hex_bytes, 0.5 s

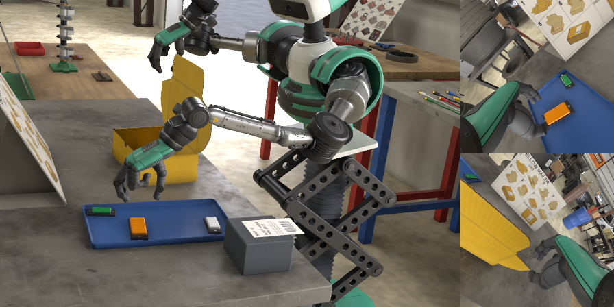R -150 440 1926, -5 99 13, -90 1 -43, 28, tips 15 26 124, 23 68 125, 6 69 125, -10 40 66, -21 40 59. L -142 591 1337, 1 100 1, 98 -1 20, 51, tips 15 -14 124, 23 -80 126, 6 -80 126, -10 -41 65, -22 -40 59. Base. Camera 688, 3 34 94, 100 -9 0

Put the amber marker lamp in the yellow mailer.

800800800800800800B60800800800800800800800800800800800800800800800881809B187FD8037E0773800800800800800800800800800800800800800800800800800800
